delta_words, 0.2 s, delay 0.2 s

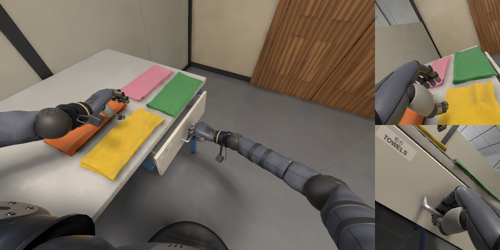R 15 613 439, -56 77 31, -67 -64 37, 0, tips 14 41 122, 19 50 124, 4 47 123, -12 50 121, -28 58 109. L -233 385 402, 30 86 42, -10 47 -88, 44, tips 15 -17 124, 21 -76 125, 4 -77 125, -13 -77 121, -28 -79 109. Base. Head 12 50. Camera 1279, 0 77 64, 100 0 0

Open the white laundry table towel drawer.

R right 36 up 2 near 20 tipaway 0t505524489i501485493m501496498r501496498l501498499 L up 1 near 1 tipaway 0 open 1t500500500i500500500m500500500r500500500l500500500 B500500500
